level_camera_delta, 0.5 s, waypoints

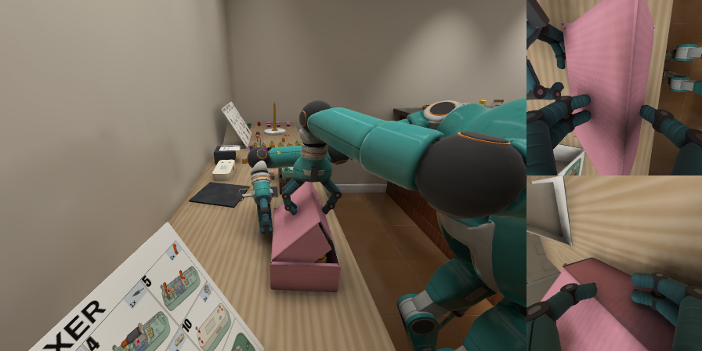R -2 421 555, 9 70 -71, 0 71 70, 40, tips 0 -29 130, 12 28 130, -12 28 131. L 108 330 524, -2 100 1, 100 2 -9, 62, tips 0 41 137, 12 -38 139, -12 -38 139. Base. Camera 479, -1 40 92, 100 3 0

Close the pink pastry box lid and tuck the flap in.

R500500500500500500499t500500500i500500500m500500500 L511532498502499532485t500496500i500500500m500500499 B500500500
